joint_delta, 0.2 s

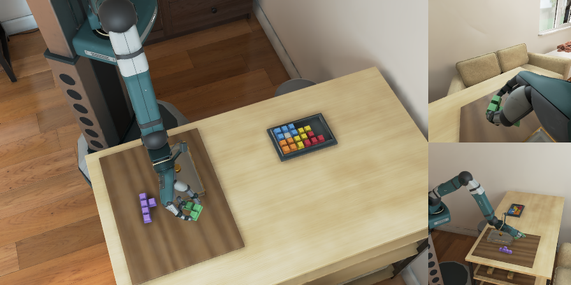R joints 50 50 106 -37 65, 518 -481 84, 79 -8 -61, -10 -99 0, 24, tips 15 20 124, 16 73 125, 7 43 69. Torso joints 618. Base. Camera 788 -967 1372, -19 48 -86, 94 34 -2

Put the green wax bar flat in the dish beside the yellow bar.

R445487531486499485t500504499i500496499m500500500 B500500500
